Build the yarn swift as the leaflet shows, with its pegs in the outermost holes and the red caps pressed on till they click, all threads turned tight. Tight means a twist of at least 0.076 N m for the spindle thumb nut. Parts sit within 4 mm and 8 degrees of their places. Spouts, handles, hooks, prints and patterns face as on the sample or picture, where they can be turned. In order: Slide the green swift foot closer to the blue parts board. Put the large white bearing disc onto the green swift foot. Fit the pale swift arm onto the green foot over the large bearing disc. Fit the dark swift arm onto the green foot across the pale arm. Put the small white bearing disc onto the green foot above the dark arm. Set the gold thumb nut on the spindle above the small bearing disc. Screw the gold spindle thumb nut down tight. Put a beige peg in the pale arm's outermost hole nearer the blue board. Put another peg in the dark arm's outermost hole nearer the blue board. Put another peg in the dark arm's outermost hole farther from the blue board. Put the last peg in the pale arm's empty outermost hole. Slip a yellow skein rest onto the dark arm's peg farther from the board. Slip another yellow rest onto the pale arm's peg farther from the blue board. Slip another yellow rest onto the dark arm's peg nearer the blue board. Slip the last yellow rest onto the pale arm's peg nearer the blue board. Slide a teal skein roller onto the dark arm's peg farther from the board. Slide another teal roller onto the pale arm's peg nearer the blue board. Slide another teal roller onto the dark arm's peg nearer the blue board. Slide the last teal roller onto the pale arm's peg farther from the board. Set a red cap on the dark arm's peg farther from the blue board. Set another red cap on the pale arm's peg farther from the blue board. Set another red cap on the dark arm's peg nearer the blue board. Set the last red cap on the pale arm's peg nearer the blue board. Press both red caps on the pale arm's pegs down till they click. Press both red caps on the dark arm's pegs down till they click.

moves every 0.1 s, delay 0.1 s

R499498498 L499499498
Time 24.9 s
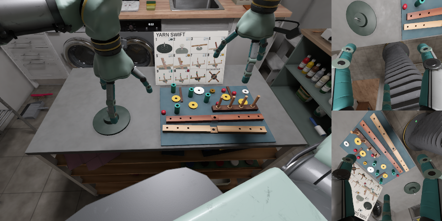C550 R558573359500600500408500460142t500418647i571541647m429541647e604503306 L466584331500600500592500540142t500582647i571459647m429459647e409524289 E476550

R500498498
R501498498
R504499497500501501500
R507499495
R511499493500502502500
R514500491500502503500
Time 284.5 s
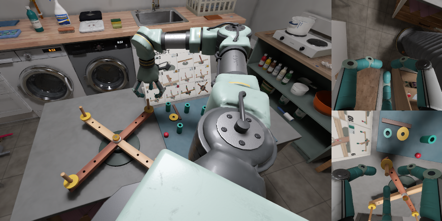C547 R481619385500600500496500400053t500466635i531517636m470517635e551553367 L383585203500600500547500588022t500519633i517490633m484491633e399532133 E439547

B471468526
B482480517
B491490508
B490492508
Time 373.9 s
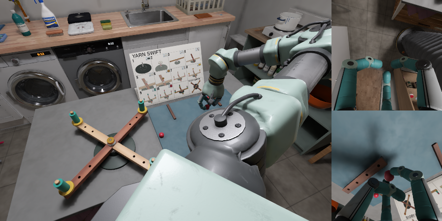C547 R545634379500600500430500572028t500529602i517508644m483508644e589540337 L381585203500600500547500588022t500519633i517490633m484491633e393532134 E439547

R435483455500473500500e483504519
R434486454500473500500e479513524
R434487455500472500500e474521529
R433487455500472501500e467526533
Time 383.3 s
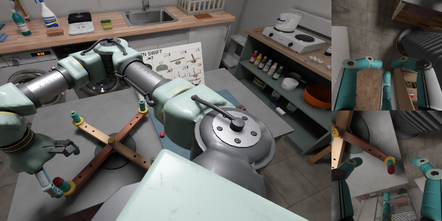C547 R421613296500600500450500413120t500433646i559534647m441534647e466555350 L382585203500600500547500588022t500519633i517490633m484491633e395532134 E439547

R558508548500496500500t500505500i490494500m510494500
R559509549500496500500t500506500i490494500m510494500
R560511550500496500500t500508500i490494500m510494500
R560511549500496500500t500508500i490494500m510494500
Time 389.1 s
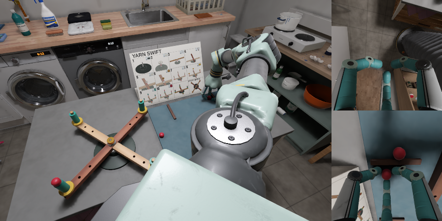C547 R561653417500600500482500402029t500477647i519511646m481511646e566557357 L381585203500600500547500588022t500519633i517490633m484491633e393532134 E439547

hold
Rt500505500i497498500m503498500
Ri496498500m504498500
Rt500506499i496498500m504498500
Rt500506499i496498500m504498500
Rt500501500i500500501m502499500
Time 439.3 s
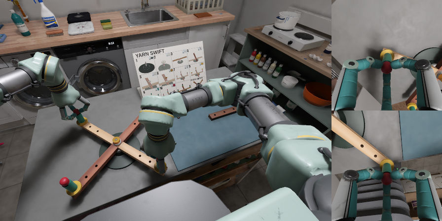C547 R493628310500600500594500465019t500483632i515509632m485509632e556576339 L403628363497600509594500534019t500518632i516491633m486492632e395556288 E479547

hold
R501496499 L500495498
hold
hold
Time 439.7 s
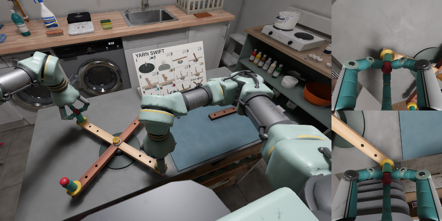C547 R493627310500600500594500465019t500483632i515509632m485509632e556576339 L403627362497600509594500534019t500518632i515491633m485492632e395556288 E479547

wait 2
R500501498 L500501498
R500503498 L500503498
hold
R500502499
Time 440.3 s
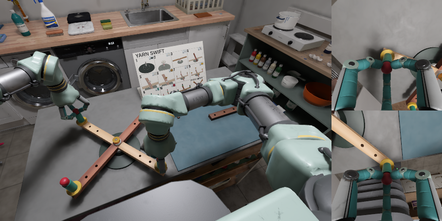C547 R493627310500600500594500465019t500483632i515509632m485509632e556576339 L403627362497600509594500534019t500518632i515491633m485492632e395556288 E479547

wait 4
L501500498
hold
hold
Rt500501499i498499499m502499499 Lt500499500i498502499m502501499
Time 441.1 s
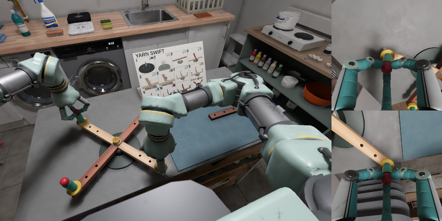C547 R493628310500600500594500465019t500483632i515509632m485509632e556576339 L403628363497600509594500534019t500518632i515491632m485492632e395556288 E479547

Rt500499500i500500501m500499500 Lt500500501i500500501m501500500
Rt500498500i501501500m499501500 Lt500502500i501499500m499499500
Rt500497500i503502500m497501500 Lt500503500i502499500m497498500
Rm497502500 Li502499500
Rt500498500m498501500 Li502499500
hold
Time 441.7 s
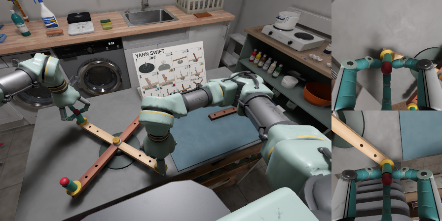C547 R493628310500600500594500465026t500479632i518510632m481511633e556576339 L403628362497600509594500534025t500521632i518489633m482490632e395556288 E479547

Rt500499500 Lt500501500m499499500
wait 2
R501495499 L500495498
R501490499 L500490498m499500501
R501478499 L501478498
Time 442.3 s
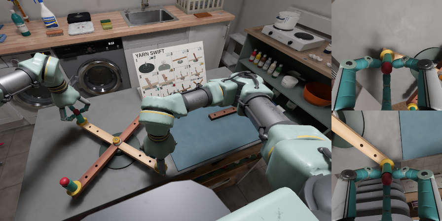C547 R494628310500600500594500465027t500479632i518511632m481511633e556576339 L403628362497600509594500534027t500522632i519489633m481489632e395556287 E479547

R500463499 L501463498
R498453507 L503453490
R494452522 L507451474
R489462541 L512461455499499499500
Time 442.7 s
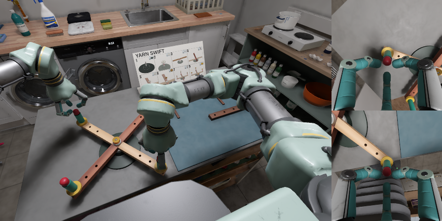C547 R493618311500600500594500465027t500479632i518511632m481511633e556571340 L403618362497600509594500534028t500522632i519489633m481489633e394551287 E479547

R485476556500501500500 L515476439
R482489566e503484502 L518490430498499499500
R481498571e496492501 L519499426497499499500
R481502573 L520503425496499499500
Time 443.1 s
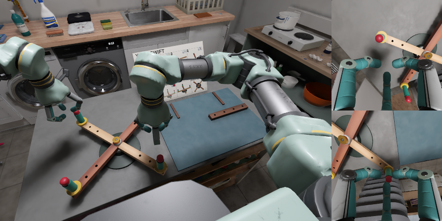C547 R489611327500600500593500464027t500478632i518511632m481511633e557561342 L407611345497600509594499535028t500522632i519489633m481489633e383543277 E479547

R482503574501501500500 L520504425496499499500
R482504574 L520504425496499499500
R482504573 L520504424496499498500
R482504573 L520504425496499498500e479508469
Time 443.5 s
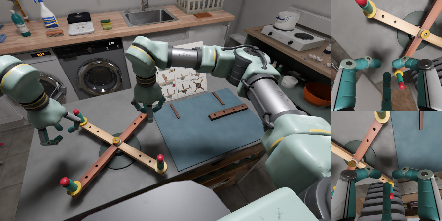C547 R483612350500600499593500463027t500478632i518511632m481511633e554560342 L413613323498600505593500536028t500522632i519489633m481489633e373543265 E479547

R481504572 L520504426496499498500e481511471
R483505567 L519506431e485510475
R485507559 L517507439497499499500e488509480
R489510545 L513509452e493508486
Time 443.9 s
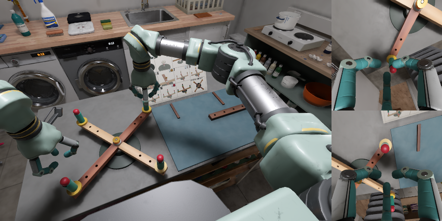C547 R477614374500600499593500463027t500478632i518511632m481511633e540557342 L420614299500600502593500537028t500522632i519489633m481489633e366545254 E479547

R493512530 L510511467e495510492
R496510517 L506509481
R499507507501501500500 L504506491499500500500
hold
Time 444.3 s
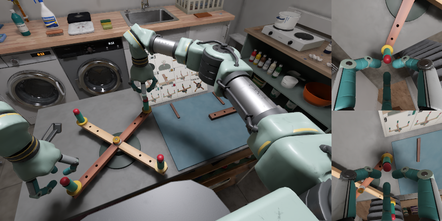C547 R475617381500600500593500463027t500478632i518511632m481511633e534557342 L422617291500600501593500537028t500522632i519489633m481489633e365547252 E479547

hold
hold
hold
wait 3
R502498498 L501498500
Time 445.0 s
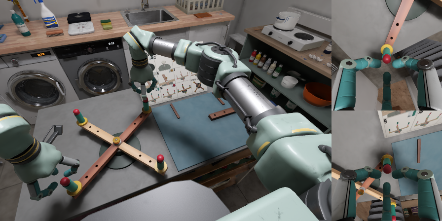C547 R475618382500600500593500462027t500478632i518511632m481511633e533558341 L422618291500600500593500538028t500522632i519489633m481489633e365548252 E479547

hold
hold
hold
R502500499t500504500i497498500m504498500 L501500499t500496501i496502500m504502500
R502502499t500505500i496498500 L501502499t500495501i496503500m505502500
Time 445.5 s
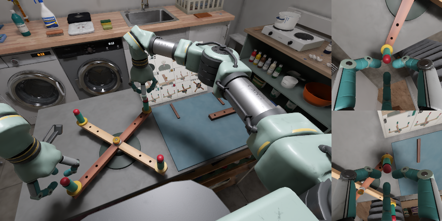C547 R475618382500600500593500463027t500479632i518511632m481511633e534558341 L422618291500600500593500538027t500522632i519489633m481489633e365548252 E479547

R502504500m504498500 L501504499i496503500m505502500
R502505500t500504500i496498500m504497500 L501505499t500496500i495503500m505503500
R501505500i496498500m504497500 L501505500t500496500i495503500m505503500
R501504499t500503500i496498500m504497500 L501505500t500496500i495503500m505503500
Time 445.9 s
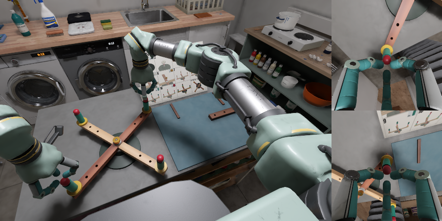C547 R475619382500600500593500462015t500484632i514508632m486508633e534559341 L422619291500600500593500538015t500516633i513493633m487492633e365548252 E479547

R501504499t500504500i496498500m505498500 L501505499t500495500i495503500m505503500
R502504498t500504500i496498500m505498500 L502505499t500495499i495503499m505503499
R502505498t500504500i496497500m505498500 L502505499t500495499i495503499m505503499
R502505498t500504500i496497500m505497499 L502505499t500495500i496502500m504503500
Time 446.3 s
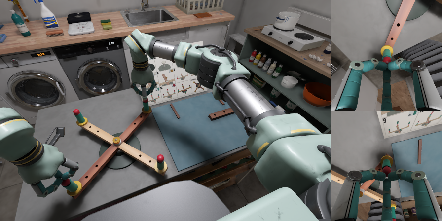C547 R475621382500600500593500462005t500489632i509506632m492505633e533560341 L422621291500600500593500538002t500510633i507496633m493496633e365550252 E479547

R501506499t500504500i496497500 L501505499t500495500
R501506499t500504500i496498500m503498500 L501505499t500498499i497502498m503502498
R501506499t500501500i498499499m502499499 L501506499t500497497i494503496m506503496
R501506499t500503498i496498497m505497497 L501506499t500496497
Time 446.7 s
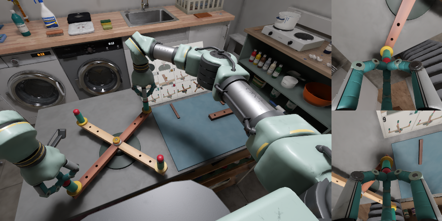C547 R475623382500600500593500463000t500492633i507504634m494504634e533561341 L422623291500600500593500537000t500508634i507497634m493497634e365551253 E479547

R501508499 L501508499t500489492i485508488m515508488
R501510499 L501509500t500482485i477513477m523513477
R501511499 L500510500t500478481i473515470m527515470
R501512499 L500511500t500480483i475515472m526514472
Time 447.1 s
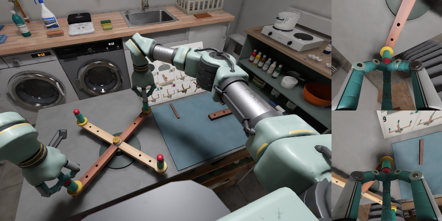C547 R475624383500600501593501463000t500492632i508503633m494503633e533562342 L422624292500600501593500537000t500506632i505497632m494498632e364552254 E479547

Ri495498498 L500511499i475515473m526514473
Rt500509494i486493490m514493490
R501512500t500516488i478488480m522488480
Rt500519484i474486473m526486473
